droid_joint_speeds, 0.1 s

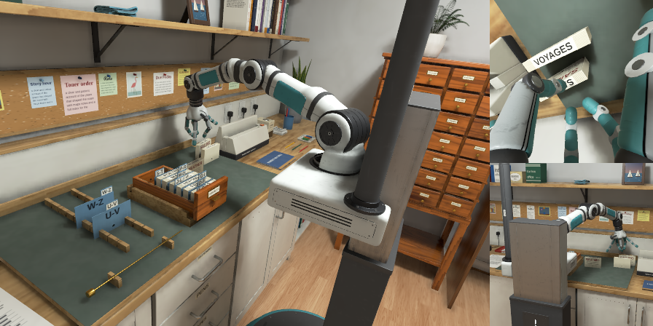R joints 17 68 41 -12 68 -23, 766 -267 943, 0 -21 -98, 98 17 -4, 34, tips 0 -25 146, 111 -36 131, 15 20 146, -15 20 147, -112 -36 130. Torso joints 722. Base. Camera -107 855 1410, 44 -81 -39, -85 -51 10

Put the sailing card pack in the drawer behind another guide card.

[0.02, 0.15, -0.03, -0.01, -0.13, 0.01, 0.79, 0.000, 0.000, 0.000, 0.000, 0.000, 0.000, 0.000, 0.000, 0.000, 0.000, 0.000, 0.000, 0.000, 0.000, 0.000, 0.000, 0.000, 0.000, 0.00]
